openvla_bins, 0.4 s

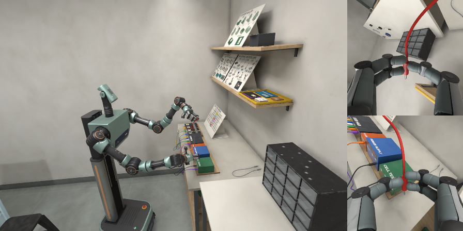R 168 314 1371, 64 9 76, 75 -24 -61, 2, tips 0 -12 129, 12 7 130, -12 8 131. L 169 35 1350, 51 65 -56, 73 2 69, 2, tips 0 12 129, 12 -6 130, -12 -8 131. Base. Camera 1800, -8 -93 -35

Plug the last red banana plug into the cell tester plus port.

109 143 123 82 107 118 0 128 128 128 128 128 128 128 128 128 120 186 174 144 94 167 0 128 128 128 128 128 128 128 128 128 128 128 128
